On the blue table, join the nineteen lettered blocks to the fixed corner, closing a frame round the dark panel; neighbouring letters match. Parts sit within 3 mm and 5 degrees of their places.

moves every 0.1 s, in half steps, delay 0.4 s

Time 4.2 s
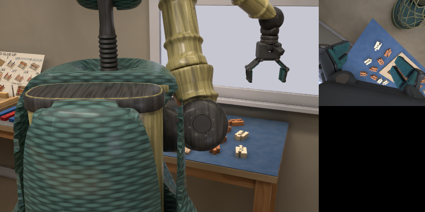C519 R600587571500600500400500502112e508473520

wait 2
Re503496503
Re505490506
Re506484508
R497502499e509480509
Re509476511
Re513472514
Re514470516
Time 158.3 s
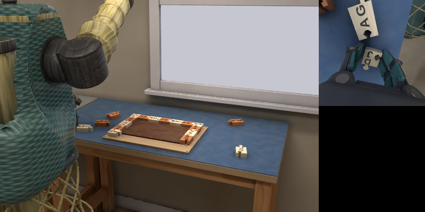C519 R385664655500600499438500422044e460515631

R501466497e514478492
R511450495501504502500e523464483
R526446489498508501500e531454477
R551452477498514501500e544450471
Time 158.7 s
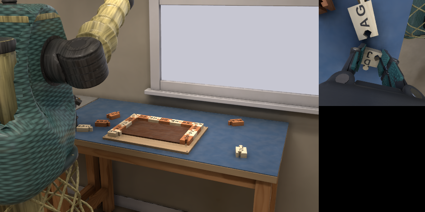C519 R385664655500600499438500422043e461514630

R573464467500520500500e553450467
R592480456500524500500e561452464
R603490451497528499500e562458463
R608494452497530499500e563462461
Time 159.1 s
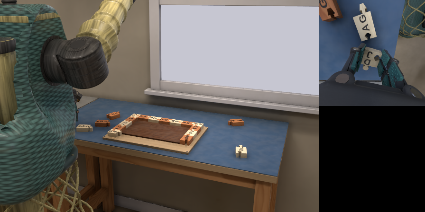C519 R389653653500600500435500424043e467504626

R608498452499530498500e561466460
R609500451499528498500e560468458
R610500448499530498500e560470458
R609500449500530500500
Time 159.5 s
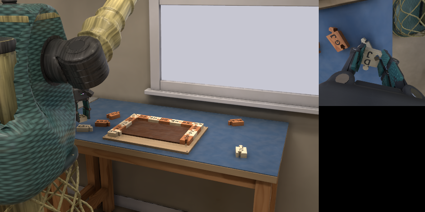C519 R410649644500600500421500438043e481494617

R609500451500530500500
R608500452497530499500e565482449
R608500452497528499500e569486445
R609502449499528498500e570488442
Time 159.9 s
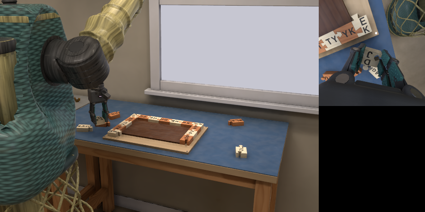C519 R434649633500600500410500457043e494488608

R609500451499530498500e571488438
R608500452499530498500e569490434
R608500452499530498500e569492429
R609500449499530498500e567494424
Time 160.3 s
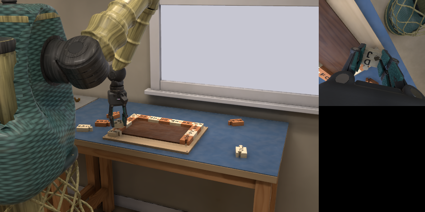C519 R458649623499600500402499478043e509484595

R609500451499528498500e561494422
R608500452499528498500e558496419
R607500454499530498500e554496419
R605502455499530498500e550500421
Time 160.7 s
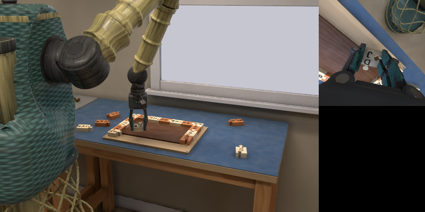C519 R482649612499600500400499501043e525482579

R598504458499526498500e542504428
R582510463499522498500e533506446
R565512473499516498500e525510463
R543514483498510496500e516512482
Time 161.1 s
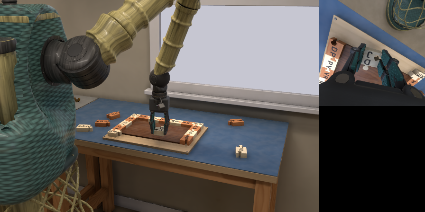C519 R505649602499600500403499523043e538482560

R525514491499506498500e508510499
R511510495499504498500e502506505
R502504499e500504504
R498502501e500502504
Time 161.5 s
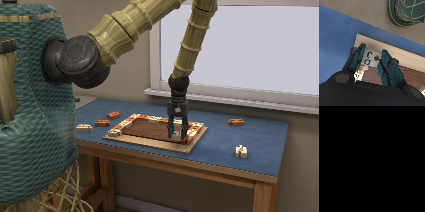C519 R522652594499600500407500537043e545484551

Re499500503
hold
hold
hold
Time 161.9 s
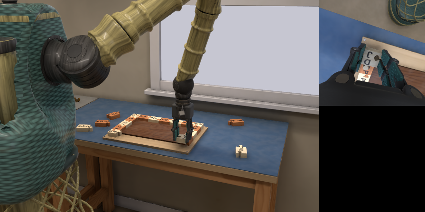C519 R524654593500600499408501539043e545485551

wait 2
R500502500
R499506498
R499508498501500502500
R498506501
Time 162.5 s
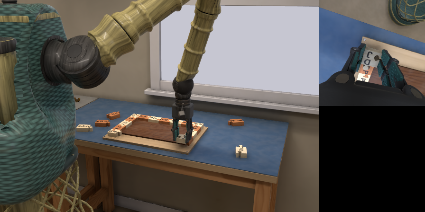C519 R524654594501600499408501539043e545485552

R500504500
R500502500
R500502500
R500504500
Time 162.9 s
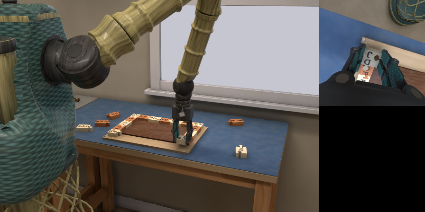C519 R524655593500600500408500539043e546487552

R498506501
R496508500
R494508501
R494508501
